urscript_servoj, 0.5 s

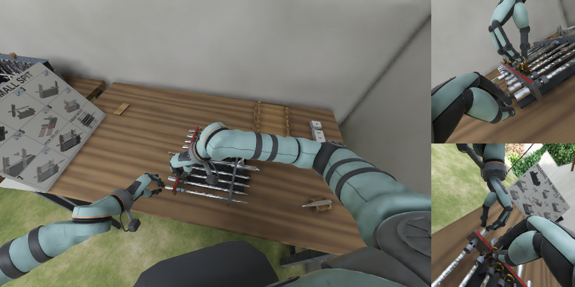R joints 49 38 -55 116 72 -71 29, 392 5 125, 4 6 -100, 38 92 7, 0, tips 12 33 104, 17 45 105, 3 44 105. L joints 28 57 -60 124 15 -37 80, 389 85 74, 14 -45 -88, -84 41 -35, 3, tips 13 -32 105, 18 -47 105, 3 -47 105. Torso joints 291. Base. Camera 109 -19 614, 60 -17 -78, -25 -97 2
servoj([0.8634, 0.6599, -0.9686, 2.0298, 1.2609, -1.2475, 0.5132]) # right
rq_move(255) # right
set_thumb([0.012, 0.033, 0.104]) # right
set_index([0.017, 0.045, 0.105]) # right
set_middle([0.003, 0.044, 0.105]) # right
servoj([0.4938, 0.9861, -1.0385, 2.1639, 0.2604, -0.6448, 1.4038]) # left
rq_move(245) # left
set_thumb([0.013, -0.032, 0.105]) # left
set_index([0.018, -0.047, 0.105]) # left
set_middle([0.003, -0.047, 0.105]) # left
set_torso([0.291])
set_base([0.000, 0.000, 0.0000])

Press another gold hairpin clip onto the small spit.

servoj([0.8620, 0.6616, -0.9681, 2.0326, 1.2601, -1.2472, 0.5137]) # right
set_thumb([0.012, 0.040, 0.102]) # right
set_index([0.017, 0.041, 0.103]) # right
set_middle([0.003, 0.041, 0.104]) # right
servoj([0.4986, 0.9518, -1.0517, 2.1789, 0.2585, -0.6923, 1.4131]) # left
set_thumb([0.013, -0.031, 0.104]) # left
set_index([0.017, -0.048, 0.105]) # left
set_middle([0.003, -0.047, 0.106]) # left
